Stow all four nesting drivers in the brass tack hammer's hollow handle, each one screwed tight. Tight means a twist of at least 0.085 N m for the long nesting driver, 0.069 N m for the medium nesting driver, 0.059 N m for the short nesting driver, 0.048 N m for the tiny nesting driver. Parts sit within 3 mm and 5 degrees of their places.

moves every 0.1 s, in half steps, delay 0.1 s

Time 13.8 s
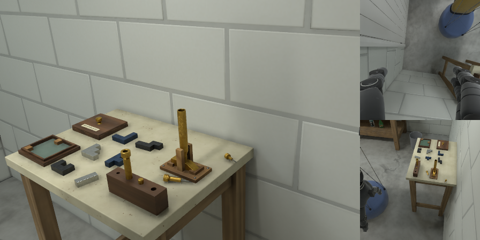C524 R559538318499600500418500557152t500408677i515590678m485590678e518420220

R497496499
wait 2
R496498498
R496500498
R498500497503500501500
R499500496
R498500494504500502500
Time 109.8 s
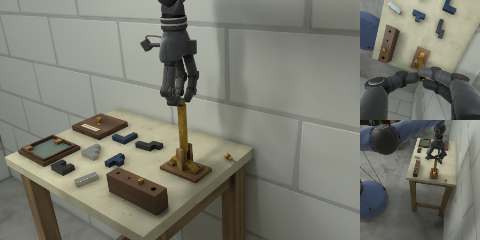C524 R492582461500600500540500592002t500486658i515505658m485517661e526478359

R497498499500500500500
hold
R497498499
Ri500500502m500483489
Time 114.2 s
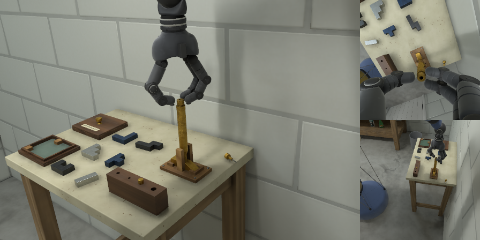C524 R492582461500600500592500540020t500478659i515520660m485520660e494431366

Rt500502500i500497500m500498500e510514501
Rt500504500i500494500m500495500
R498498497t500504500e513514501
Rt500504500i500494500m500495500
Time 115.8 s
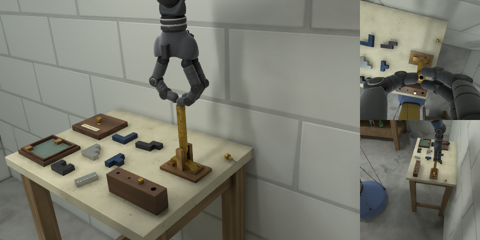C524 R492582462500600500580500440004t500485657i515510659m485514660e507442363

R498498501500602500500
R501500502500602500500
R500500500500602500500e522542500
R499500498498602501500
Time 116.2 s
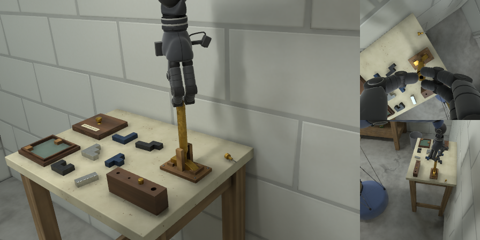C524 R493582462500600500503500400004t500486658i515510660m485513661e515453361

R499500498498600501500
R500500500500598500500
R499500498499596498500e514536503
R499500498499596498500
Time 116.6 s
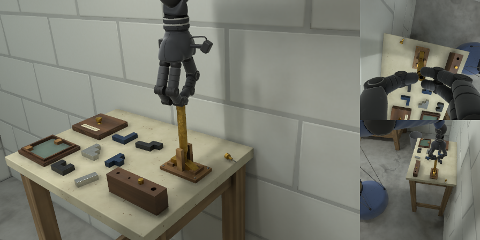C524 R493582462500600500433500426003t500485658i515510660m485513661e520461360

R499500498500596500500
R498500497500598500500e514536500
R497500495500598500500
R495500496500594500500
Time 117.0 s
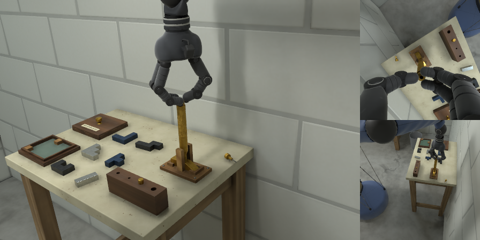C524 R493582461500600500402500483003t500485658i515510660m485513661e522466360

R496500498498594501500e507530503
R496500498498594501500
R495500496500592500500
R495500496500592500500
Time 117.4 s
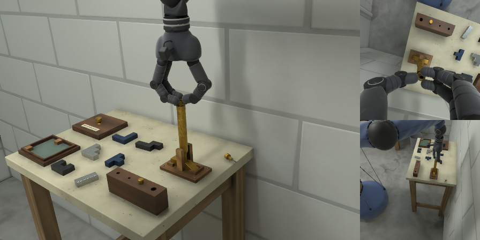C524 R493582461500600501420499560003t500486658i515510660m485513661e526474358

R495500496498592501500e503526505
R496500498498592501500
R494500499500594500500
R494500499500594500500e502522503
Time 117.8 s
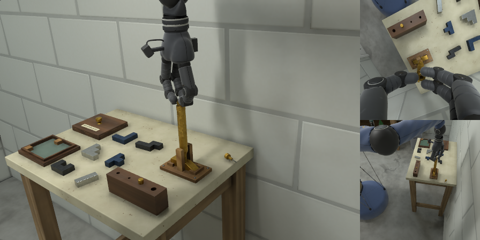C524 R492582460500600501480499598003t500485658i515510660m485513661e527480358

R494500499498590501500e495508508
R494500499498586501500
R496500501500572500500
R497500499500538500500
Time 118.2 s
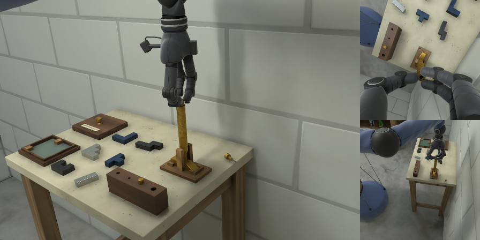C524 R492582460500600500538500593003t500485658i515510660m485513661e527481359

hold
hold
R497498499500500500500
hold
hold
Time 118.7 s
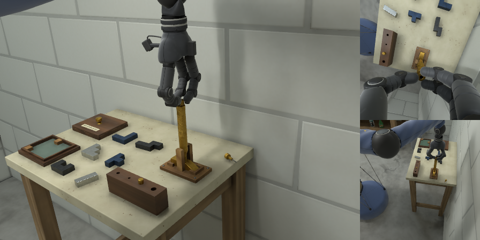C524 R492582461500600500547500588003t500485658i515510660m485513661e527482359

hold
R497498499500500500500
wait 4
R497498499500494500500t500506497i500495498m500494497e498496501
R497500499500484500500t500501500i500499500m500499500e497488499
R499500498500452500500t500499500i500501500m500501500
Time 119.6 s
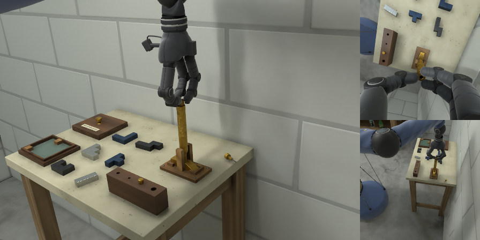C524 R492582461500600500542500591004t500485658i515510660m485513661e527480359

R499500498500420500500t500497500i500503500m500503500e496484501
R501500497500408500500t500496500i500503500m500504500
R500500500500406500500t500493500i500509500m500508500
R500500500500406500500t500494500i500509499e492480503
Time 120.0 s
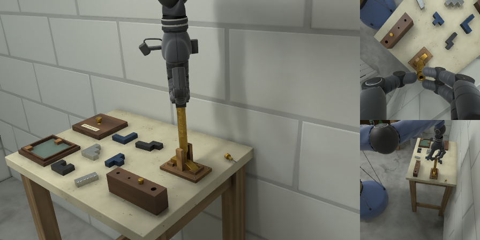C524 R492583460500600500477500597013t500480658i515515660m485518661e526476359

R500496500502408499500t500497500i500509499m500504499
R498494501502406499500i500503500m500501499
R498496501500406500500t500501501i500500501m500499500e489478505
R498496501500406500500i500498501
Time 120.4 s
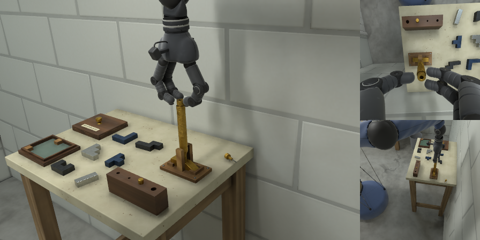C524 R493583461500600500418500558022t500477658i515522660m485521660e524470359

R497496502500406500500e485474507
R498498501500404500500
R499496503502402499500
R497498502502402499500e480472510
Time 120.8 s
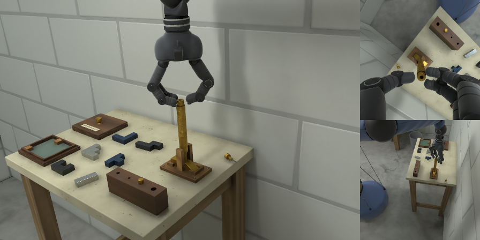C524 R493583461499600500401499487020t500478659i515521660m485520660e521464360

R495496503500402500500
R495496503500402500500
R496496501502404499500
R494496499502402499500e475468509
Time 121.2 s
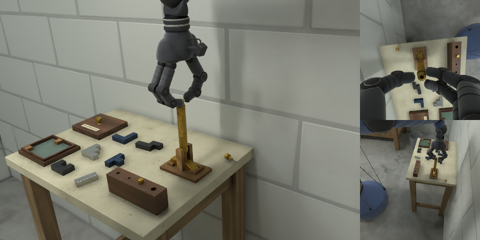C524 R493583462499600500437499422020t500478659i515520660m485520660e517456361

R496496501502400499500
R494496502502400499500
R493496500500398500500e470468512
R494498499500398500500
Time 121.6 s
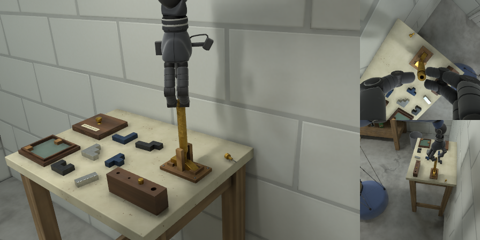C524 R492583462500600499511500401020t500478659i515520660m485520660e510447363

R494496499502398499500
R495496496502398499500
R496494498502398499500e463466512
R495498496500398500500
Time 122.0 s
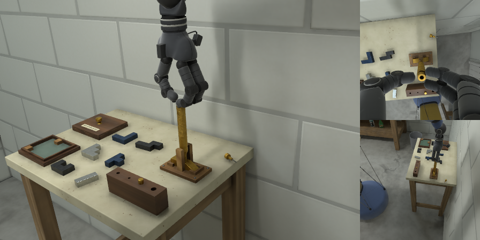C524 R492582462500600500579500438020t500478659i515520660m485520660e503439364

R495496496500398500500
R496496498500398500500
R498496497500400500500
R498496497502404499500e487494506
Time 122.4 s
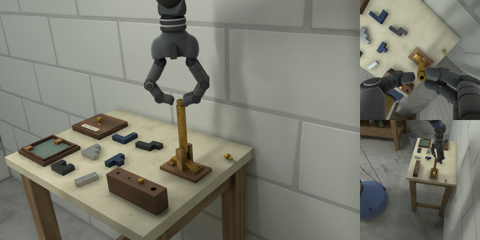C524 R492582461500600499599500513020t500478659i515520660m485520660e494431366

R498498497502432499500
R498500497500472500500
hold
R496496501
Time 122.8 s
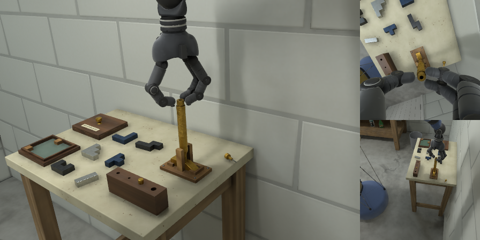C524 R492583461500600500591500542020t500478659i515520660m485520660e493430366

hold
R497496499
Rt500505500i500495500m500495500e511514502
hold
Ri500495500m500495500e514518503
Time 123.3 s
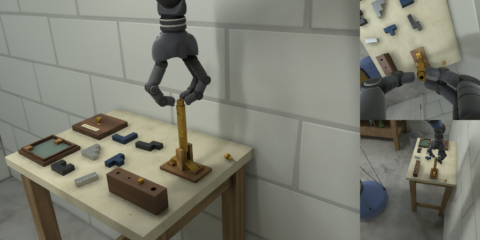C524 R491582461500600500591500542015t500481659i515518660m485518660e494431366

Rt500504500i500495500m500494500
Ri500495500m500499500
Rt500499500i500495500
Rt500501498i500498499m500497498
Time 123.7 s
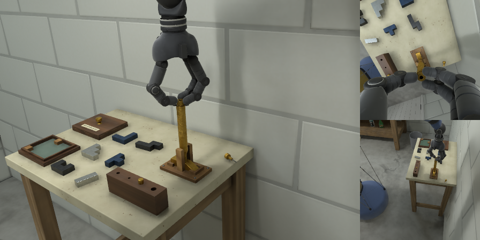C524 R492582461500600500591500542008t500484659i515513661m485515661e496432366

Rt500506496i500496497m500492496
Rt500508495i500495496m500491496
hold
Rt500507496i500495497m500492496
R496496501500504500500t500507497e511516502
R496496501500512500500e525526498
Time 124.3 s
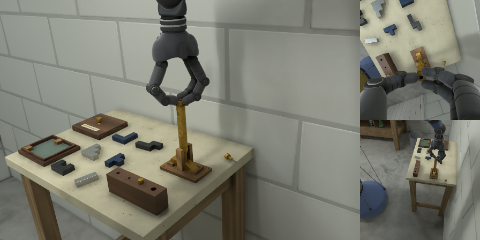C524 R492582461500600500591500542005t500485657i515511659m485514660e497433365

R497496499500526500500m500491496e542540494
R497498502500542500500t500507496i500494497e557560492
R498498501500570500500t500508496m500490495e555566493
R497498502500594500500t500509495i500492496m500489494
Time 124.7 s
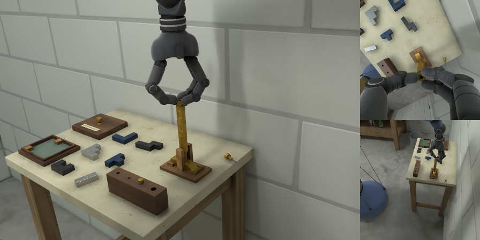C524 R492582461500600500599500516004t500486658i515511659m485514660e507443363

R497498502500602500500t500510495
R497498502500602500500i500492496m500488494
R498498504500600500500
R499498503500600500500
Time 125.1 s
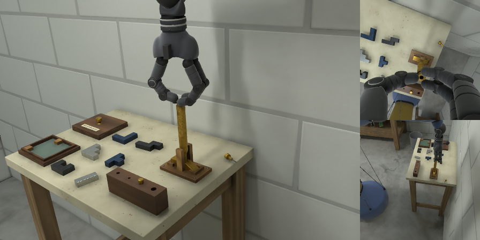C524 R492582462500600500581500442004t500486658i515511659m485513661e514452362

R498498501500598500500
R498498501500598500500e517538504
R498498501500594500500e509526503
R498498501500588500500e505520504
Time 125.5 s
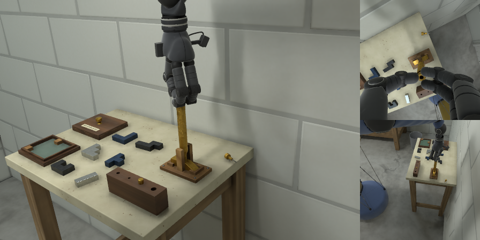C524 R492582462500600500519500402004t500486658i515511659m485513661e518459361

R499498498500586500500
R499500498500590500500
R502500499500594500500e514536500
R501500497500596500500t500510494m500487492
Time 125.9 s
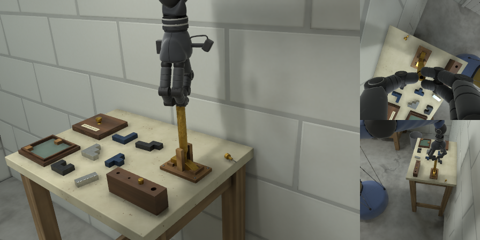C524 R493582462500600500451500413004t500486658i515511659m485513661e521465360

R498500497498598501500
R498498497498598501500e509534503
R499498498499596498500
R496498498499594498500
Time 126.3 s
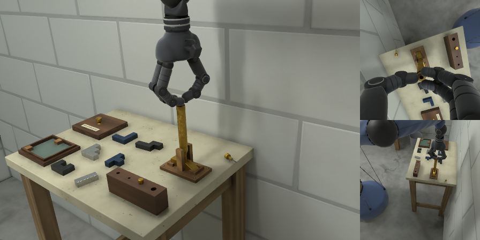C524 R493582461499600500405499470004t500486658i515511659m485513661e524472360

R495498496500592500500e509530499
R496500498500592500500
R496498498500594500500
R496498498500594500500e506526501
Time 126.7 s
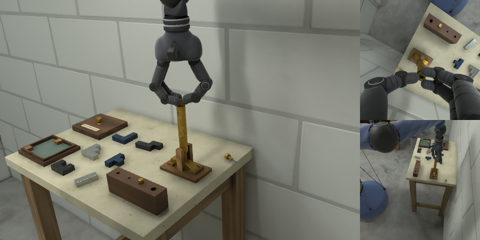C524 R493582461500600500409500541004t500486658i515510659m485513661e527478359

R495500496498592501500
R493498497500586500500e501516504
R494498499500584500500e495490503
R494498499500588500500
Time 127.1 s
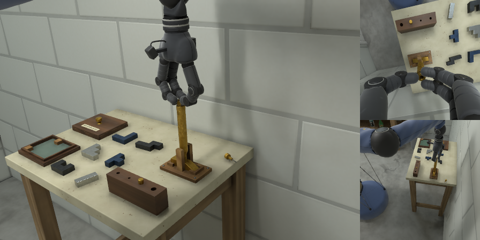C524 R493582460500600501456500590004t500486658i515510659m485513661e527479359

R494498499500592500500e501518504
R494498499500590500500e496498505
R494500499498586501500e493492507
R496498501500576500500
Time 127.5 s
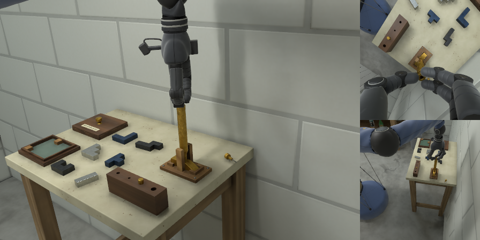C524 R492582460500600500515500599004t500486658i515510659m485513661e527479359

R496498501501544502500
hold
R497498499500500500500
Rt500508497i500494498m500488493
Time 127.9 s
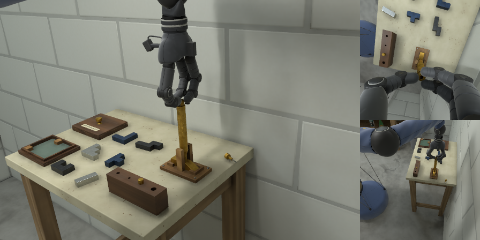C524 R492582461500600500549500587003t500486658i515510659m485513661e527480359

Rt500506497i500496498m500491495
R497498499500496500500t500502499i500499499m500497498e497492502
R497500499500482500500t500499500i500501500m500501500e494482502
R497498499500450500500t500498500i500502500m500503500
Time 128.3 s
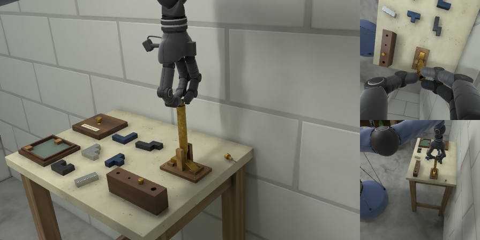C524 R492582461500600500546500589004t500485658i515511659m485513661e526477359

R499498498500420500500t500497500i500503500m500504500e494482502
R500498500500408500500t500496500i500505500m500505500
R499498498500406500500t500493500i500508500m500506499
R499498498500406500500i500507500e491476501
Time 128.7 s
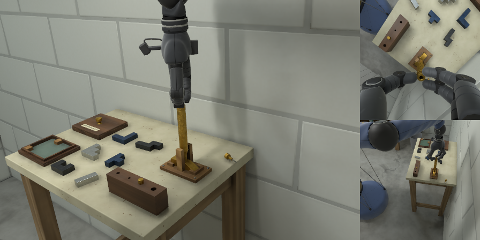C524 R492582461500600500488500599013t500481658i515515659m485518661e525472359

R500496500502406499500t500498501i500504501m500502500
R499494503502406499500t500501500
R500498500500406500500t500501500e485476507
R499496503500406500500
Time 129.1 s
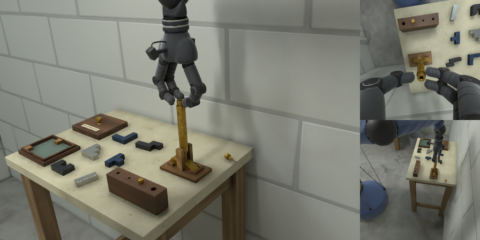C524 R493583461500600500431500572021t500477659i515521660m485521660e523467359

R498496504500404500500
R497496502500402500500e480472510
R498496501502402499500
R497496502502402499500
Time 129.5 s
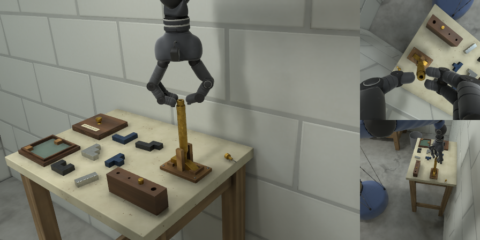C524 R493583461499600500400499496021t500478658i515521660m485521660e518458360

R497498502502402499500e476472511
R497496502500402500500
R496494501500402500500
R494496502502402499500e472470511
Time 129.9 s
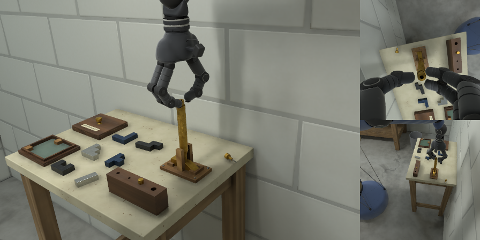C524 R493582462499600499431499428021t500478658i515521660m485521660e513451362

R493498500502400499500
R494496499502398499500
R494496499500396500500e465468513
R494496499500396500500
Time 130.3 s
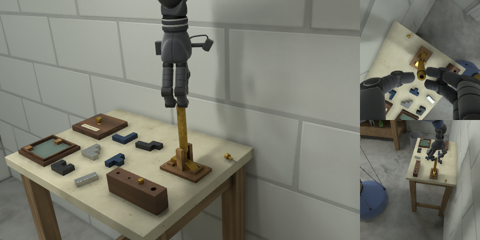C524 R492583462500600500502500400021t500478658i515521660m485521660e505442364

R494498499502398499500
R494496499502398499500e461470513
R495496496500400500500
R495496496500404500500
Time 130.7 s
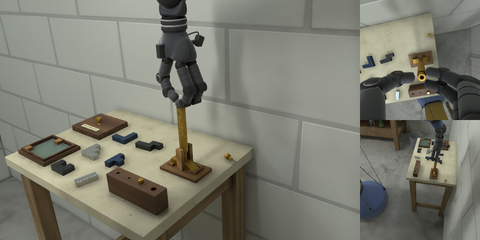C524 R492583462500600500566500425021t500478658i515521660m485521660e499436366

R496498498502406499500e479490509
R498496497502406499500e495500503
R497498495500406500500e504506502
R498498497500408500500e505508504
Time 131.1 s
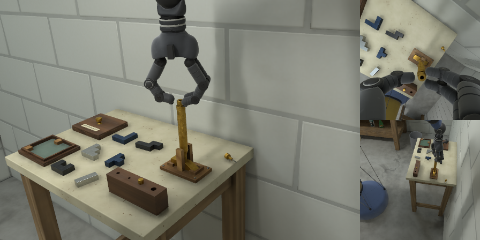C524 R492582461500600500600500499021t500478658i515521660m485521660e494431366

R496498498500422500500e503508505
R496496498500458500500
hold
hold
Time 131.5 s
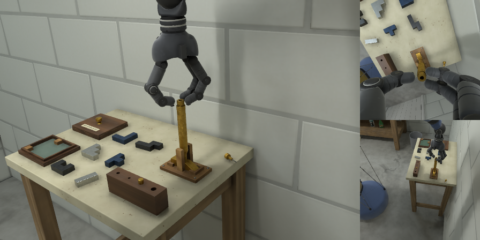C524 R492582461500600500590500543021t500478658i515521660m485521660e494431366

R497498499
Rt500505500i500495500m500495500
Re511516502
Ri500495500m500495500e517520501
Rt500503501i500495500m500498500
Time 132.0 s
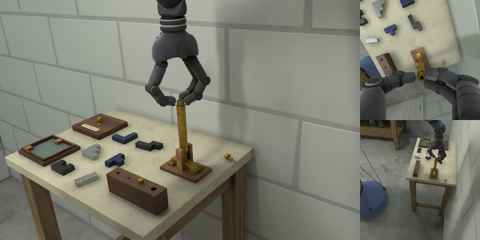C524 R491582461500600500590500543013t500482658i515517660m485517660e496432365

Rt500503501i500495500m500500499
Rt500503500i500495500
Rt500501498i500498498m500496498
Rt500505495i500495496m500492497
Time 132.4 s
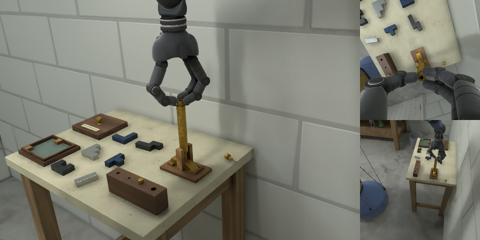C524 R491582461500600500590500543008t500484659i515513661m485517660e496432365

Rt500509493i500492494m500489495
Rt500507496i500495498m500492497
R497498499500502500500m500492497
R497498499500506500500
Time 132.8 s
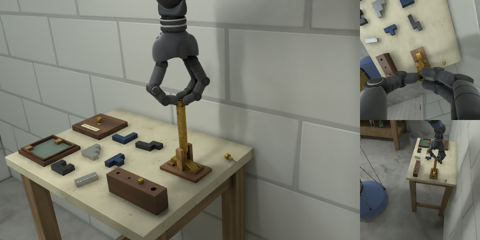C524 R492582461500600500591500543005t500485657i515510658m485515660e496432365

R497498499500514500500t500507497m500491496
R497498499500526500500t500509496i500496499m500490496
R496498501500548500500t500507497m500491496
R496500501500578500500t500508496m500490495
